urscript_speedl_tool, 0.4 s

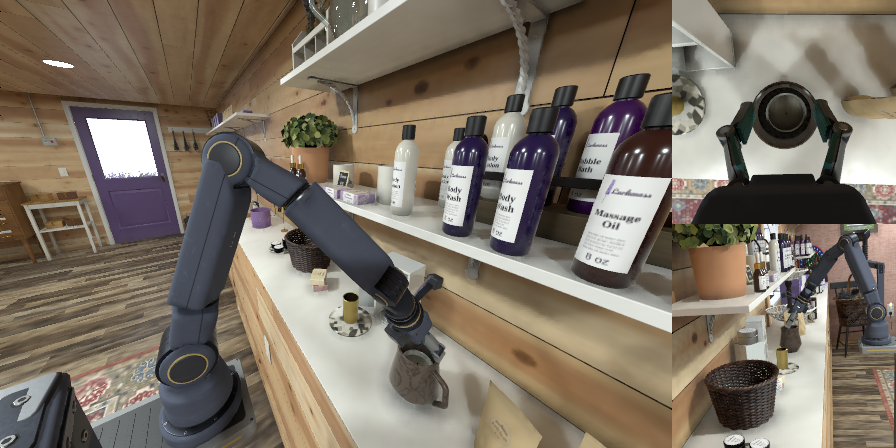R 186 399 384, 45 84 32, 58 0 -81, 72. Camera 540, 0 32 95, 100 0 0

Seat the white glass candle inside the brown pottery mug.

speedl(in_tool([-0.003, 0.000, -0.019, 0.00, 0.00, 0.00]), a=5)
rq_move(55)
